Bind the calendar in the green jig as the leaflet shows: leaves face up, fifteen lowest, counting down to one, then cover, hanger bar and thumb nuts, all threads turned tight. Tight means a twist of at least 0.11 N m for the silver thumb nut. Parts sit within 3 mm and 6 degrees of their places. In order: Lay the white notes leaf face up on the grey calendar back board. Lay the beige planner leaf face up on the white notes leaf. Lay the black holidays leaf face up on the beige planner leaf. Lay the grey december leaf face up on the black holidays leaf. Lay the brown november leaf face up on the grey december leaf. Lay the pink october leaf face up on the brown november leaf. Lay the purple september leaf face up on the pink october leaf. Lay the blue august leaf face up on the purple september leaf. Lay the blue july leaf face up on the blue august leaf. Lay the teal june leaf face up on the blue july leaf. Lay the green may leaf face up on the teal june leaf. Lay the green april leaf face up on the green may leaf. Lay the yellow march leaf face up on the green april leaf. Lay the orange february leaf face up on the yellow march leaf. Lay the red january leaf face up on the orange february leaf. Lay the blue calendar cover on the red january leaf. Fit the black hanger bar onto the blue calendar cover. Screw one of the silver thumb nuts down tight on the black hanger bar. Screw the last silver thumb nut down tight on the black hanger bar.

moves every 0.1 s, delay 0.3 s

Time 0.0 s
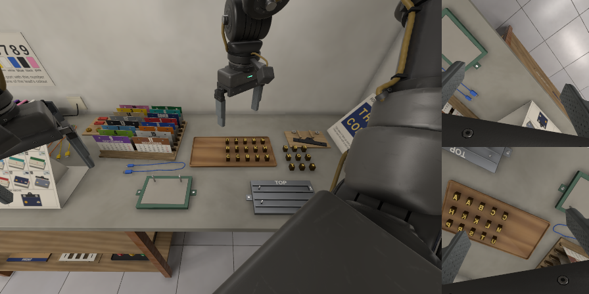C544 R513570351500600500421500438110e574487334 L427567296500600500421500438110e422472231 E462543

hold
B502500494
B507500479
B512500460
R501501502 L501501503 B515499450
B515499452
B511500468
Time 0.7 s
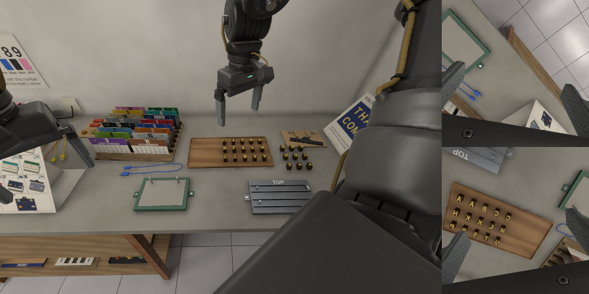C544 R514570351500600500421500438110e574487335 L427567296500600500421500438110e422472232 E462543

L500499498 B506500485
B507500488
B514500477
B524499462
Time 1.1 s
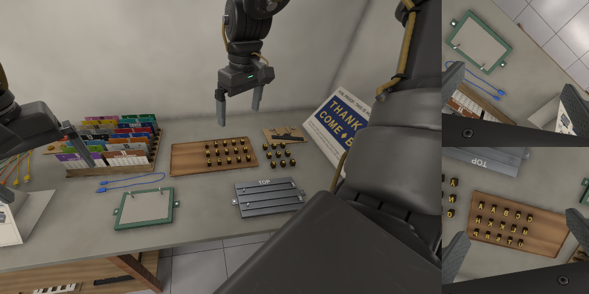C544 R514571351500600500421500438110e573487333 L427567296500600499421499438110e422472230 E462543

B533498448
R501504507 B540498438
B545497431
R501499499 B549497424
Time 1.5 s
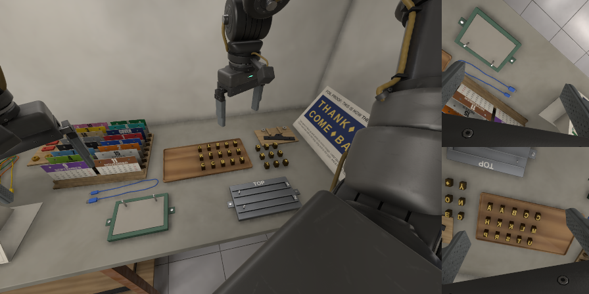C544 R514570351500600501421500438110e574487335 L427567296500600500421500438110e422472232 E462543

L501499499 B550496421
B550496421
B547496425
B543497434
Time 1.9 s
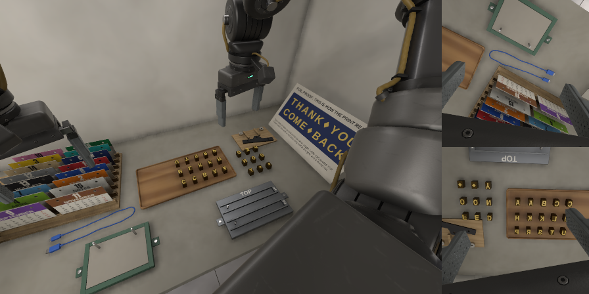C544 R514570351500600500421500438110e574488335 L427567296500600500421500438110e422472232 E462543

L501499498 B538498442
B530498454
B522499465
R500499497 L500499497 B513499480
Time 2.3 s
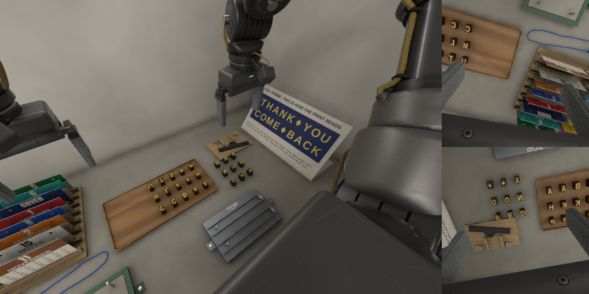C544 R514571351500600500421500438110e574487333 L427567296500600499421500438110e422472231 E462543

B505499495
R499499498 L499499497 B500499509
B499499523
R498499498 B499499536
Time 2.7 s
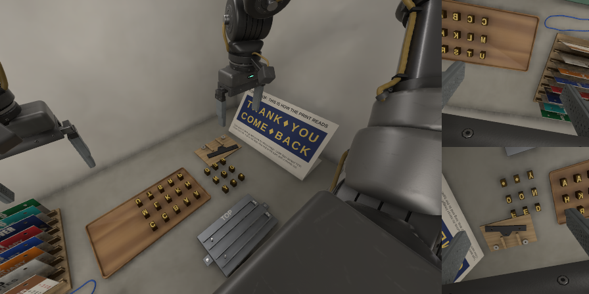C544 R514571351500600500421500438110e574487333 L427567296500600499421500438110e422472231 E462543

R497500500 B500499548
L498501500 B500499559
R498500501 B500499568
B500499575
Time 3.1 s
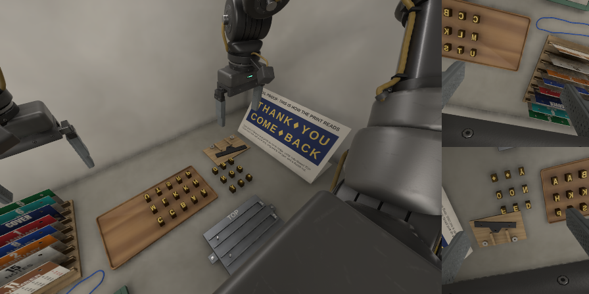C544 R513570351500600500421500438110e573487334 L427567296500600500421500438110e422472231 E462543

R499499498 L499500498 B500499579
B500499582
B500499582
B501499578
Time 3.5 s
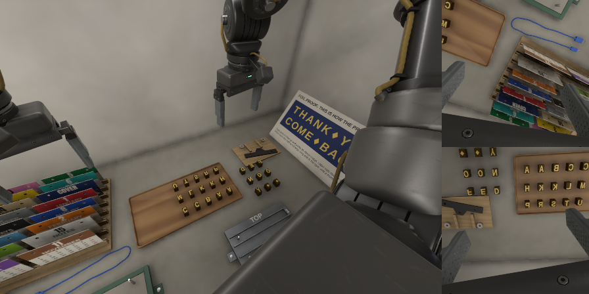C544 R513570351500600500421500438110e573487334 L427567296500600500421500438110e422472231 E462543

B501499573
B501499568
B500499559
B500499548
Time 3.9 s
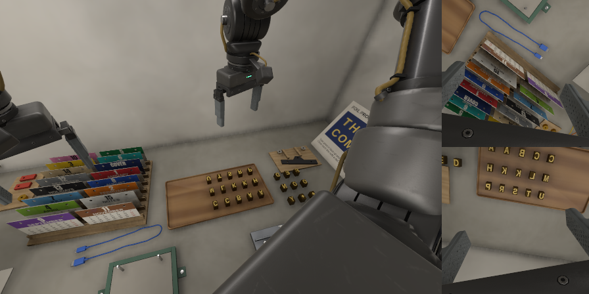C544 R513570351500600500421500438110e573487334 L427567296500600500421500438110e422472231 E462543

L501499500 B501499536
R502500500 B501499523
B501499511
R503500500 L502500501
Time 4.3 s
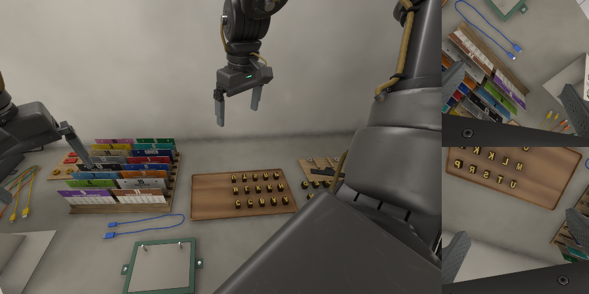C544 R513570351500600500421500438110e573487334 L427567296500600500421500438110e422472231 E462543

hold
hold
R500500500
hold
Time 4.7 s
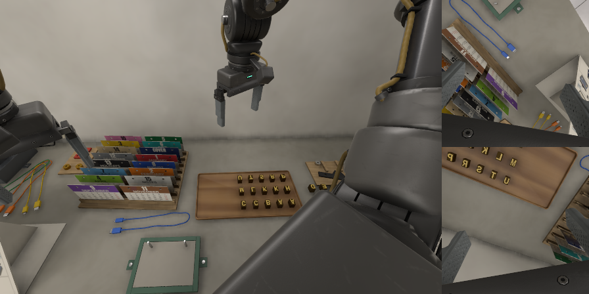C544 R514570351500600500421500438110e574487334 L427567296500600500421500438110e422472231 E462543

R499500500
hold
hold
B500500500 E502500
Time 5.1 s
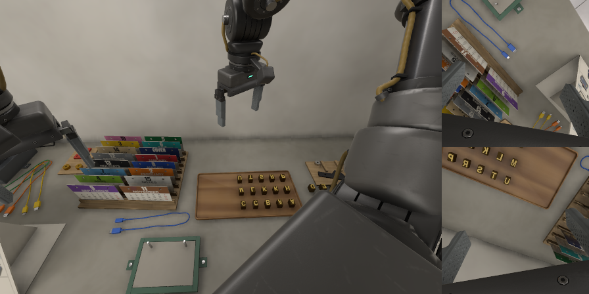C544 R514570351500600500421500438110e574487334 L427567296500600500421500438110e422472231 E462543

E519504
E548510
E581516
E603520
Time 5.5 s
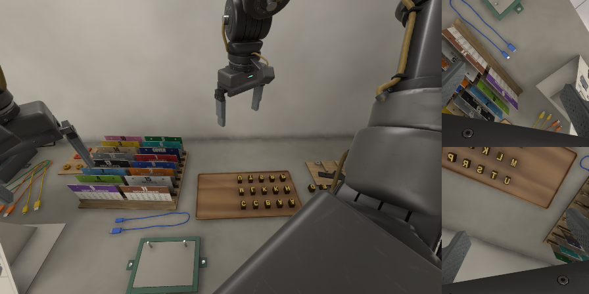C544 R515570351500600500420500439110e575487333 L428567297500600500421500439110e422472232 E463544

E605520
E585516
hold
hold
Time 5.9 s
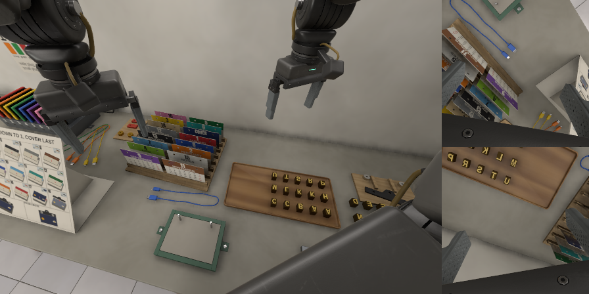C548 R558569339500600500404500471110e608486301 L458565319500600500404500471110e429470261 E483548

hold
hold
hold
hold
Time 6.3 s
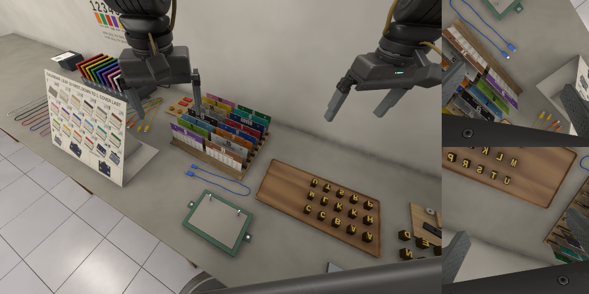C550 R577568328500600500401500489110e619485281 L474564326500600500401500489110e436469274 E494550

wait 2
R502499500
R507499501501498501500
R512498501503497502500
R518497502504495503500e517505483
R523497502506494504500e520506478
R528498501507492505500e525510473
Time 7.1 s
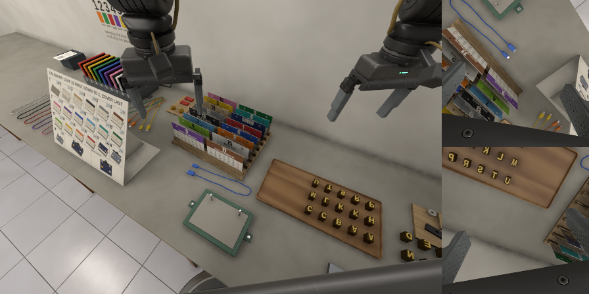C550 R579568328499600501401499488110e622486279 L475564326500600500401500489110e437469274 E494550

R530500500508490505500e530515471
R533502500509488506500e532520469
R533506500510486506500e534526468
R532510500511484507500e535533467
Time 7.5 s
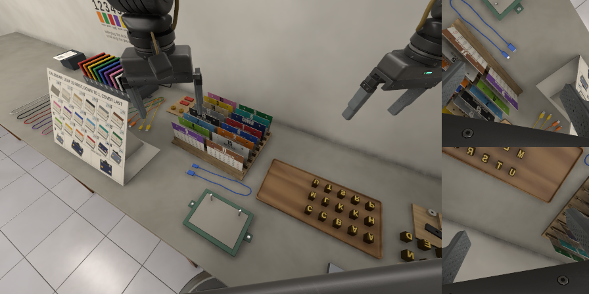C550 R588567328493599508403495478110e631490270 L475564326500600500401500489110e436469274 E494550

R528515499512482506500e534540469
R523520500514479506500e533547472
R516525502516477506500e531553477
R507529506517474506500e528558484
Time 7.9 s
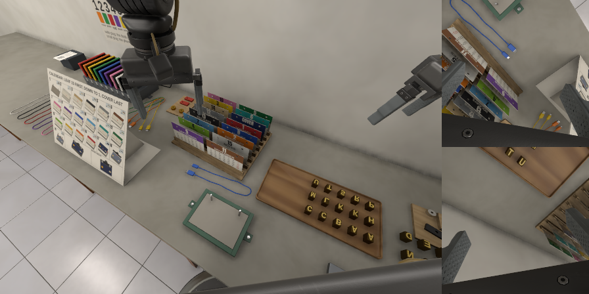C550 R601570328481596519409490459110e645502257 L475565326500600500401500489110e436470274 E494550

R496532509518472505500e522560493
R485534512519470504500e517563502
R474533516521468502500e512563511
R463530518523467501500e506562521
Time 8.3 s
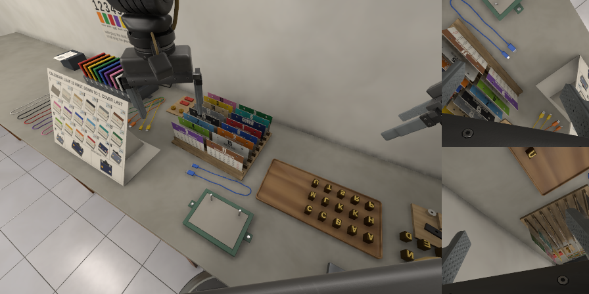C550 R606580330464588531429495430110e656525251 L475564326500600500401500489110e436470274 E494550

R453526520524465500500
R445520521525465499500e494552537
R439517520526465497500e488545542
R435510519528465496500e484534545
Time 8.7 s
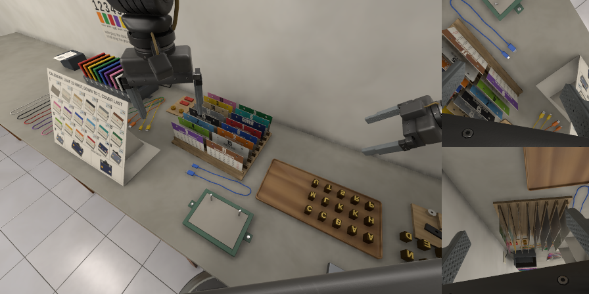C550 R595592336447577535465517408110e659549258 L475564326500600500401500489110e436469274 E494550

R433505516528465495500e480527547
R435501512527466495500e477519548
R437499509526468494500e475512547
R442497506525471494500e476505542
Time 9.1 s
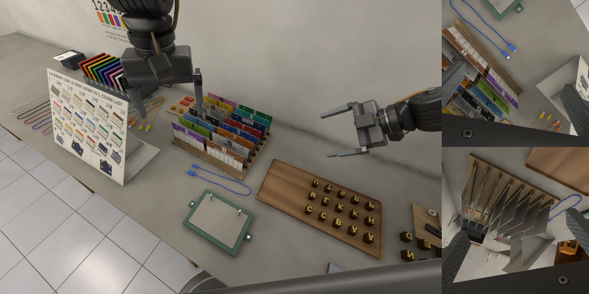C550 R571598343433568531511550414110e653564275 L475564326500600500401500489110e436469274 E494550

R447495503524473494500e476499539
R454495501522476494500e477497534
R460495499520479494500e477496531
R467496498517483495500e481493525
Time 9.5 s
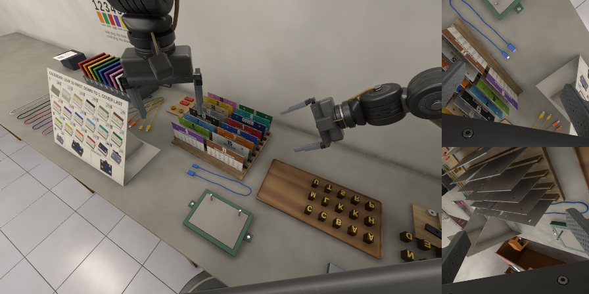C550 R547598347426563524546573449110e643567292 L475564326500600500401500489110e436470274 E494550

R474497498513486496500e484493520
R481497498510489497500e487495515
R488498499506493498500e491496510
R494499499503497499500
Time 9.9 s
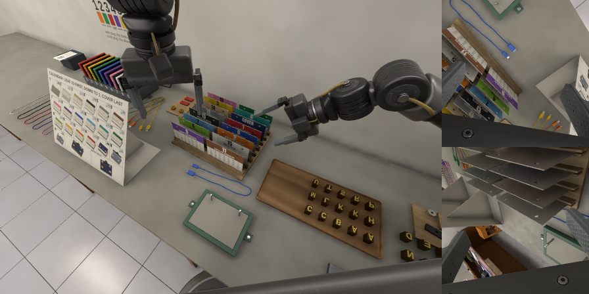C550 R532596347425564520561577483110e635564303 L475564326500600500401500489110e437469274 E494550

hold
hold
R500500500500500500500
hold
